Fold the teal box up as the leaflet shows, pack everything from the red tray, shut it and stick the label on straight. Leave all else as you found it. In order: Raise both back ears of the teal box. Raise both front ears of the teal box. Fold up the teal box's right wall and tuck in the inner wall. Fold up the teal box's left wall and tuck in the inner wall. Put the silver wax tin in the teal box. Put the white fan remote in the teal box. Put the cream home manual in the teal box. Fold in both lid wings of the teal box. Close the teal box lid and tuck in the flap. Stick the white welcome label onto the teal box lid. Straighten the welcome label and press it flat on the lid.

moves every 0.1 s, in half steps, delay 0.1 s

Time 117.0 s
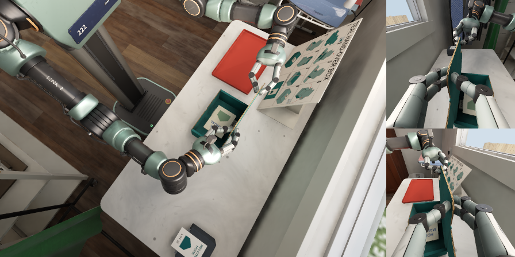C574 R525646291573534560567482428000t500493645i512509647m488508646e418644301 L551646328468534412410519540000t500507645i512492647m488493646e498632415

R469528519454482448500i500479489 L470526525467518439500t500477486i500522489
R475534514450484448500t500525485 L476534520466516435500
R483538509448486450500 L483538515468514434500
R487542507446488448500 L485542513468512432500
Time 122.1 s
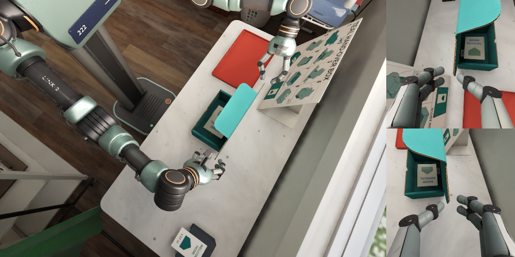C574 R511661270547580536576484437023t500480645i512520646m488519647e422635295 L567661348482580443415517550023t500520645i512480646m488481647e505621415

hold
hold
R505514510500500498500 L488512495
R512530519 L479528488500498498500
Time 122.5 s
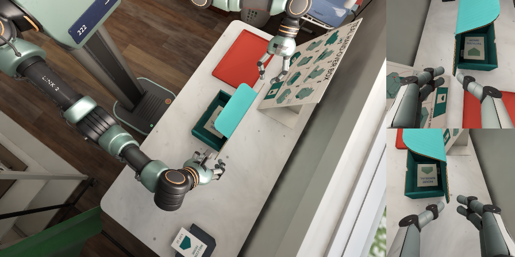C574 R511661270547580536576484437023t500480645i512520646m488519647e422635295 L567661348482580443415517550023t500520645i512480646m488481647e504621415

R514540525 L476540482
R514536523 L480538480
R512532521 L482532481
R507522513t500504500i500496500m500495500 L487522487t500496500i500503501m500505500
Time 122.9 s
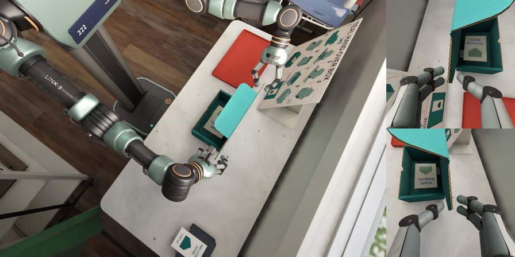C574 R515670274548580536576483437023t500480645i512520646m488519647e423638299 L563670344483580443415517549023t500520645i512480646m488481647e501627414

R503508508t500505500 L492510495t500495500i500504501
R500500504i500496500m500494500 Lt500495500i500504500m500506500
Rt500505500i500496500m500494500 Lt500495500i500506500m500506500
Rt500505500i500496500m500494500 Lt500495500i500506500m500506500
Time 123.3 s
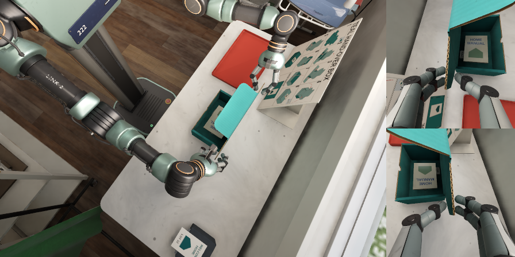C574 R516672275548580536576483437014t500484645i512516646m488514647e423639300 L562672343483580443415517549013t500515645i512484647m488486647e500627413

Rt500505500i500496500m500494500 Lt500495500i500505500m500506500
Rt500505500i500495500m500494499 Lt500495500i500506500m500506500
Rt500505500i500495500m500495499 Lt500495500i500506500m500506500
Rt500499500i500495500m500499500 Lt500495500i500506499m500501499
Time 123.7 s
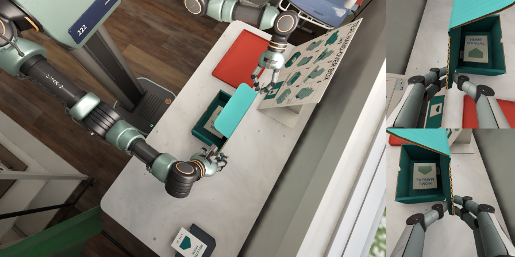C574 R516672275548580536576483437002t500490646i512511646m488507647e423639300 L562672343483580443415517549001t500510646i512491647m488492647e500627413

Rt500499500i500495500 Lt500496498i500503498m500504498
Rt500502499i500499500m500498499 Lt500489494i500508496m500510495
Rt500511496i500496498m500493497 Lt500483490i500514493m500516492
Rt500517492i500491495m500488494 Lt500482490i500515493m500516492
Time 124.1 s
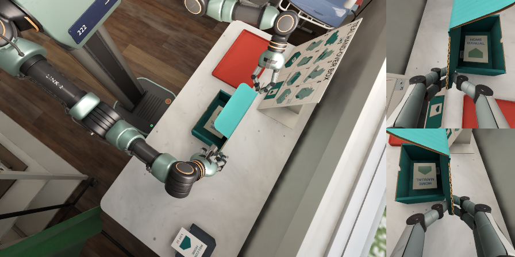C574 R516672275548580536576483437001t500490646i512508647m488507647e423639300 L562672343483580443415517549000t500508645i512492647m488493647e500627413

Rt500520490i500487493m500485493 Lm500516492
R496498502500504500500 L496496502500496500500
R489498509502520502500m500485493 L489496507500480504500
R481498516504536506500t500517491 L479496510503464508500
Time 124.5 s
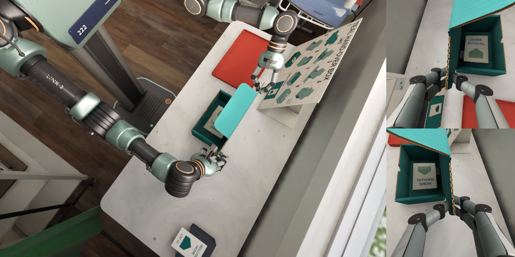C574 R516672276549580535574484435000t500492645i512507646m488507647e423639300 L562672343484580443413517547000t500507645i512492646m488493647e500628413

R478498524509548507500 L469496513503454510500
R476498530513556507500 L465496511503446512500
R479498536517562507500 L460498507501440516500
R483500540519564506500m500483492 L458498501498440520500
